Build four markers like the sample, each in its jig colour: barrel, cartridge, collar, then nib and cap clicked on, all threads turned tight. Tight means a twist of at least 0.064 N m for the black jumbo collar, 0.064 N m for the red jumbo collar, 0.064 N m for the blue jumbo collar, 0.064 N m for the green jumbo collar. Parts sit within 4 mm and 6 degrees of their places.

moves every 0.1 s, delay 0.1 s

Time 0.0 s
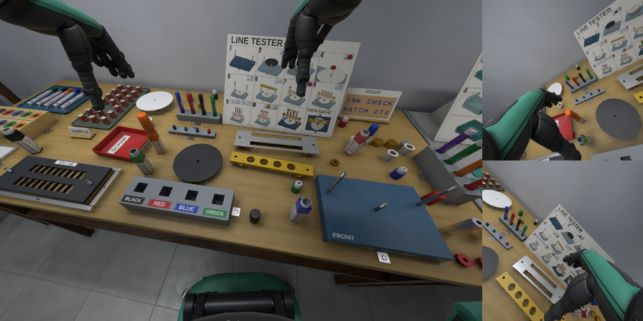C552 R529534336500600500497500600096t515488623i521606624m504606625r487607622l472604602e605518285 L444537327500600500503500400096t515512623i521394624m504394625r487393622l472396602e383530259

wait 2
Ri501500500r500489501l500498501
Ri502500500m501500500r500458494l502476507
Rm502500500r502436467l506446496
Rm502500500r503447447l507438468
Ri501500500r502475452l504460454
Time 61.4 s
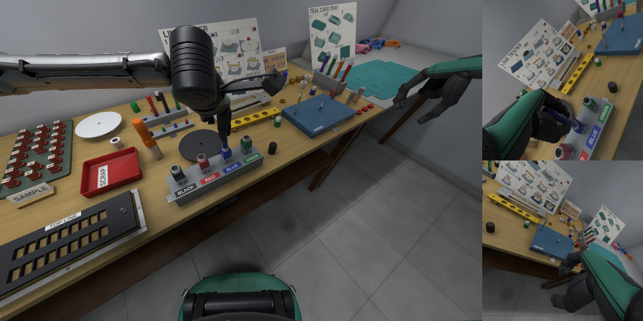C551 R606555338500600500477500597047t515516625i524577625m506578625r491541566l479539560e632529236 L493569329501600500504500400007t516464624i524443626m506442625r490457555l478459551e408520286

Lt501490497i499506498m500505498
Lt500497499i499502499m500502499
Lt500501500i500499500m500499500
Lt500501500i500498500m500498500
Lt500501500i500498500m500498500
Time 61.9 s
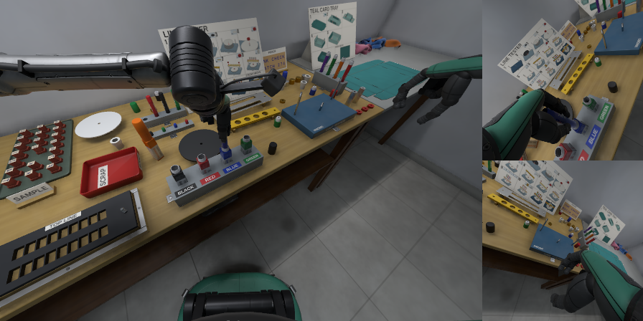C551 R606555338500600500477500597047t515516625i524577625m506578625r491541566l479539560e632529236 L493569329501600500504500400009t515466625i524442626m506441625r490457555l478459551e408520286

Lt500502500i500498500m500497500
Lt500506500i500493500m500494500r500501501l500501501
Lt500508500i500491500m500492500r500501502l501502503
Lt500506500i500493500m500495500r500502506l501502505
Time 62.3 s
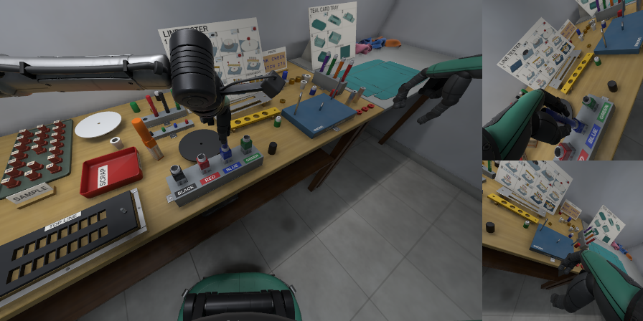C551 R606555338500600500477500597047t515516625i524577625m506578625r491541566l479539560e632529236 L493570328501600500504500400014t515467625i524440626m506439625r490457555l478459551e408520286

Li499497500r500501504
Lr500502507
Ll500499503
L500499500r500501505l500500504
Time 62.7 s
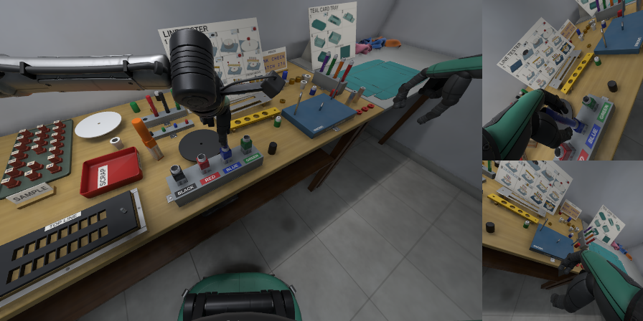C551 R606555338500600500477500597047t515516625i524577625m506578625r491541566l479539560e632529236 L493570328501600500504500400027t515474625i524432626m507433625r490459561l479461556e408520286

L500493500t500499500l500500503
L501484500
L501475500
L500468501
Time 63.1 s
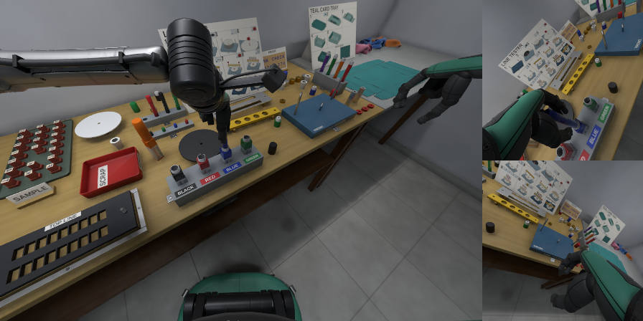C551 R606555338500600500477500597047t515516625i524577625m506578625r491541566l479539560e632529236 L493567328501600500504500400027t515474625i523432626m507433625r490460566l479461559e408519286

L500464501500500501500e503484498
L500465501e505482498
L501473506
L500484511
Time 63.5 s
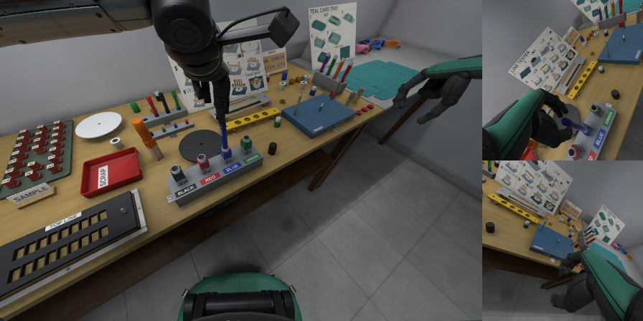C551 R606555338500600500477500597047t515516625i524577625m506578625r491541566l479539560e632529236 L493552329501600500504500400026t515473625i523432626m507433625r490460566l479461559e410513285

L499493513
L499500511
L500503507
L500501504
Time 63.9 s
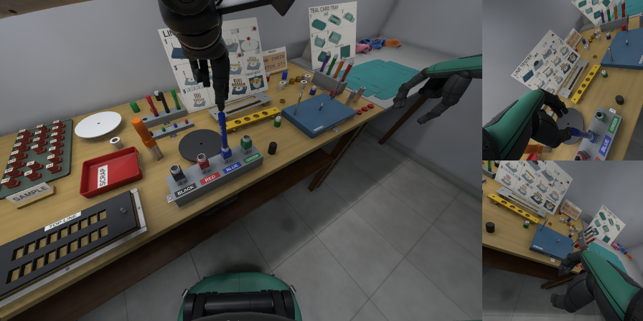C551 R606555337500600500477500597047t515516625i524577625m506578625r491541566l479539560e632529235 L493548334500600500504500400026t515473625i523432626m507433625r490460566l479461559e411512285

hold
hold
hold
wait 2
L500502498
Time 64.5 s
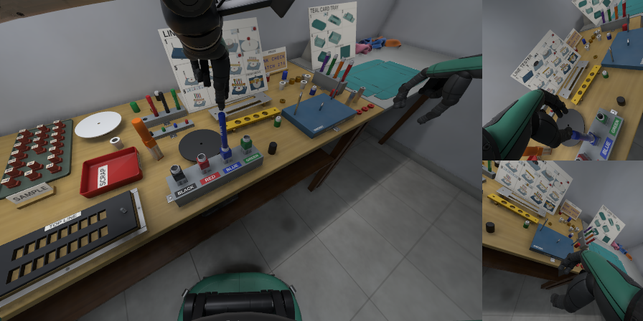C551 R606555338500600500477500597047t515516625i524577625m506578625r491541566l479539560e632529236 L493549335500600500504500400026t515473625i523432626m507433625r490460566l479461559e411512286

L500503498
L499505498500500501500
L500506499
L500507500
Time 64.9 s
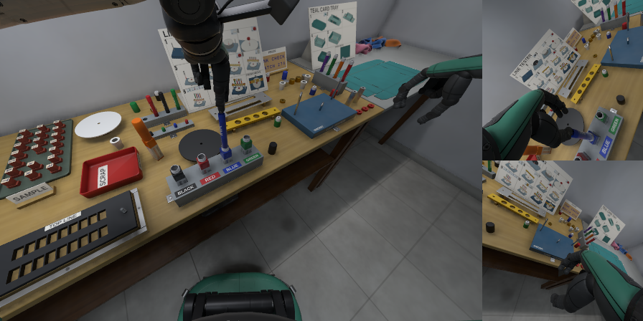C551 R606555338500600500477500597047t515516625i524577625m506578625r491541566l479539560e632529236 L493550334500600500504500400026t515473625i523432626m507433625r490460566l479461559e411512286

L500508500
L500512500t499501500
L500514500t499502500
L500514500t499504501
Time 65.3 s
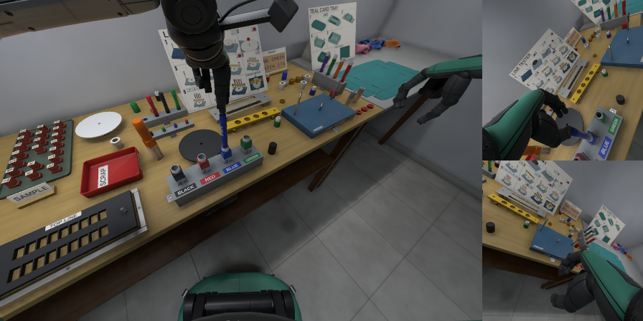C551 R606555338500600500477500597047t515516625i524577625m506578625r491541566l479539560e632529236 L493552335500600500504500400023t516470624i523432626m507433625r490460566l479461559e411514286

L499514500
L499514500t498506502
L499514500
L499513500t498506501
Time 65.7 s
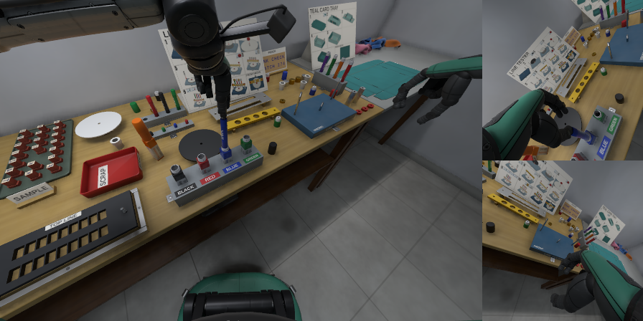C551 R606555338500600500477500597047t515516625i524577625m506578625r491541566l479539560e632529236 L493555335500600500504500400025t516472624i523432626m507433625r490460566l479461559e411515286

L498513500t498505501
L498514500
L499516500e499502500
L499520500
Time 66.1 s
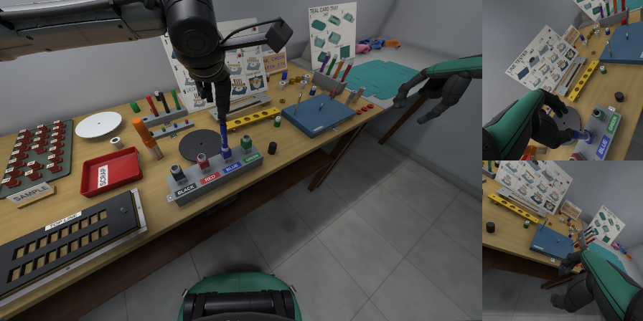C551 R606555338500600500477500597047t515516625i524577625m506578625r491541566l479539560e632529236 L493558334500600500504500400029t515476625i523432626m507433625r490460566l479461559e411516287

L499523500t498500500
L499525500
L499525500t499499500
L499525500
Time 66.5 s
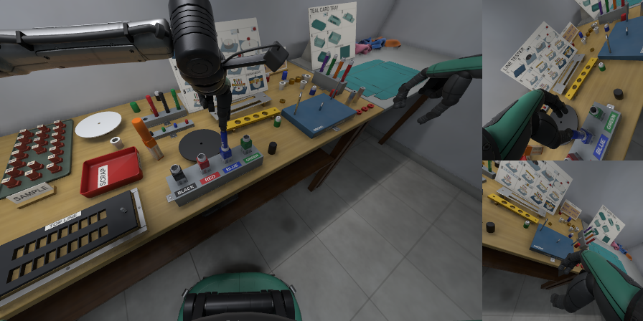C551 R606555338500600500477500597047t515516625i524577625m506578625r491541566l479539560e632529236 L493564334500600500504500400028t514475625i523432626m507433625r490460566l479461559e410518287

L499525500
L498525500
L498525500t500501500
L499521500t500501500
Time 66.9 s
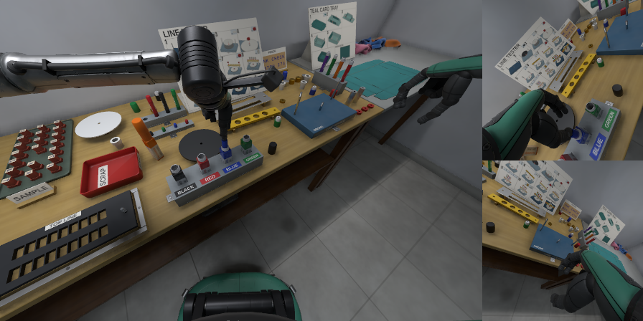C551 R606555338500600500477500597047t515516625i524577625m506578625r491541566l479539560e632529236 L493571335500600500504500400027t514474624i523432626m507433625r490460566l479461559e410521287

L499518500
L499515500
L498517500
Lt501502501
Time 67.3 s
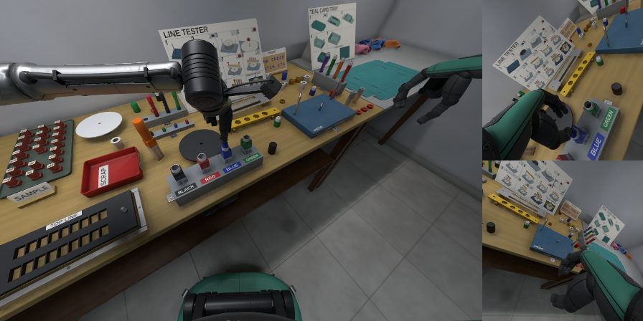C551 R606555338500600501477499597047t515516625i524577625m506578625r491541566l479539560e632529237 L493574335501600500504500400026t514473623i523432626m507433625r490460566l479461559e410523288

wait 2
Lt502503502
L498515501t502506502i500498500m500498500
L498507501e500498500
L497498502t502507502m500498500e500494499
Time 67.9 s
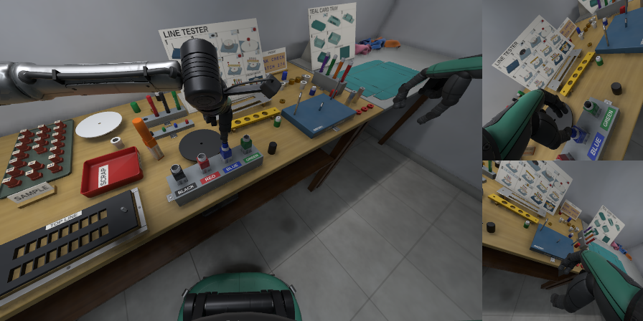C551 R606555338500600500477500597047t515516625i524577625m506578625r491541566l479539560e632529236 L493573335501600499504499400027t515473624i523431626m507432625r490460566l479461559e410523288

L491487507t501507502e494492495
L481479513501498500500
L468484521501496500500t499499500
L459495529501496500500t499497499
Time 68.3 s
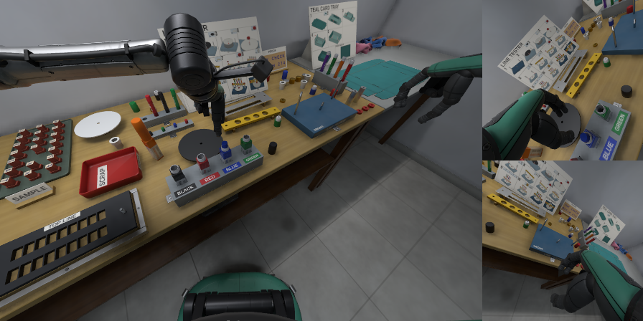C552 R606555337500600500477500597047t515516625i524577625m506578625r491541566l479539560e632529236 L487568338500600499506499400035t516480626i523430626m507430626r490460566l479461559e408520285

L456501533500496500500t499496499
L456502533500495500500
L456501532500495500500e487502489
L455500532501496500500e490501491
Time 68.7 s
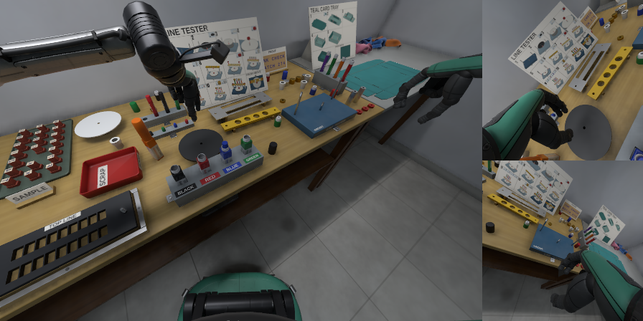C552 R606555337500600500477500597047t515516625i524577625m506578625r491541566l479539560e632529235 L468568352500600499512499401032t515477625i523430626m507430626r490460566l479461559e400522280

L456500532501496500500e493502494
L456502532500495500500e496503497
L456501533500495500500
L456500533501495500500
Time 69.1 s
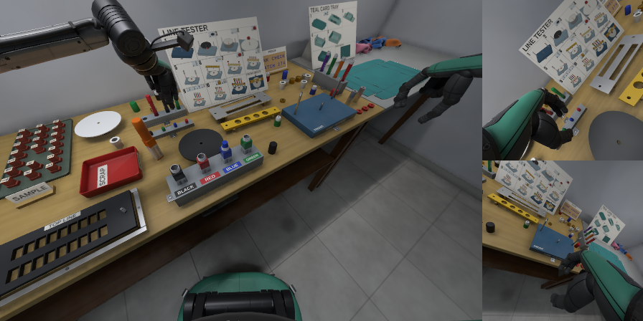C552 R606555337500600500477500597047t515516625i524577625m506578625r491541566l479539560e632529236 L451568365500600499518499402031t515476625i523430626m507430626r490460566l479461559e397523277

L456500532501495500500
L456501531501496501500
L459502530501496501500
L465503527501496500500e510500508
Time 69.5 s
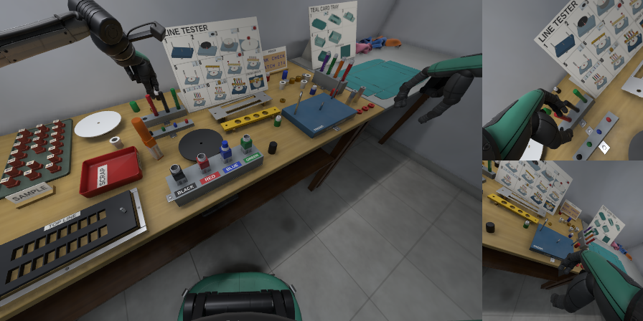C552 R606554337500600500477500597047t515516625i524577625m506578625r491541566l479539560e632529236 L429568380500600499525500403031t515476625i523430626m507430626r490460566l479461559e398525279

L476505519
L486505511501498500500
L494506505
L498503502
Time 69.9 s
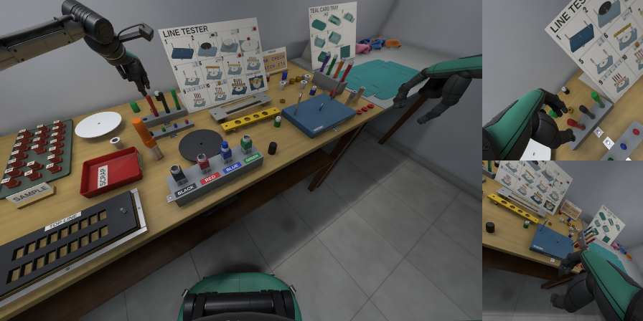C551 R606555338500600500477500597047t515516625i524577625m506578625r491541566l479539560e632529236 L420571387500600500529500404031t515476625i523430626m507430626r490460566l479461559e402526282

L499501501
hold
hold
hold
hold
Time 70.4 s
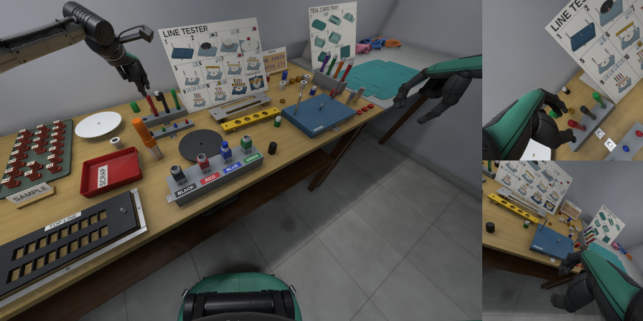C551 R606555338500600500477500597047t515516625i524577625m506578625r491541566l479539560e632529236 L419571388500600500529500404031t515476625i523430626m507430626r490460566l479461559e402526282

L500506499
L501513499
L501518499
L500521499
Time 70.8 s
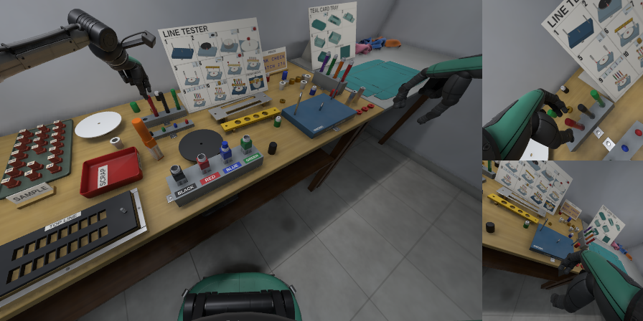C551 R606555338500600500477500597047t515516625i524577625m506578625r491541566l479539560e632529236 L420575388500600500529500404031t515476625i523430626m507430626r490460566l479461559e402527282

L500523499
L500524500
L500524500
L500523500
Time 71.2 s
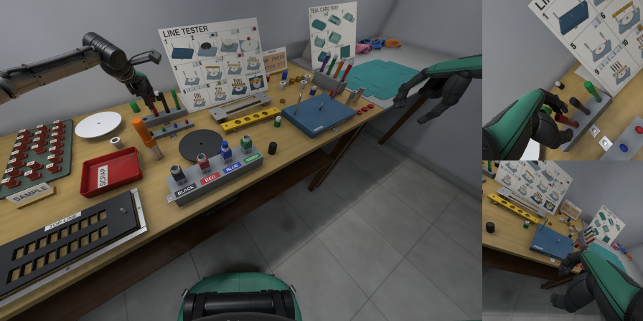C551 R606555338500600500477500597047t515516625i524577625m506578625r491541566l479539560e632529236 L420585388500600500529500404031t515476625i523430626m507430626r490460566l479461559e402531282

L500519500
L500514500
L500508499
hold
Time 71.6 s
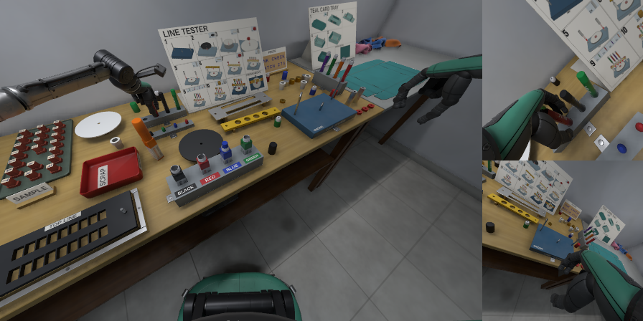C551 R606555338500600500477500597047t515516625i524577625m506578625r491541566l479539560e632529236 L420593388500600500529500404031t515476625i523430626m507430626r490460566l479461559e402535282

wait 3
Lt500494500i500506500m500506500
hold
Lt500494500i500507500
Lt500494500i500507500m500506500
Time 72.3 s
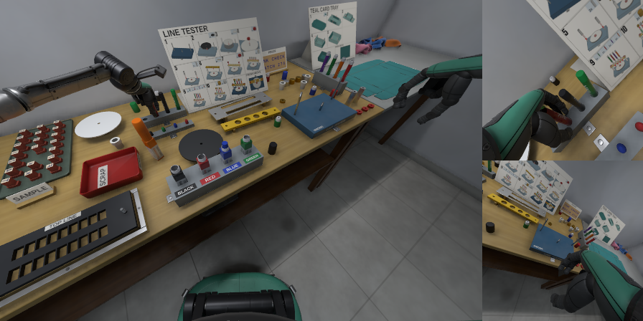C551 R606555338500600500477500597047t515516625i524577625m506578625r491541566l479539560e632529236 L420593388500600500529500404023t515473625i523434626m507434626r490460566l479461559e402535282

Lt500494500i500507500m500506500
Lt500494500i500507500m500506500
Lt500494499i500507499m500506499
Lt500496499i500503499m500502499
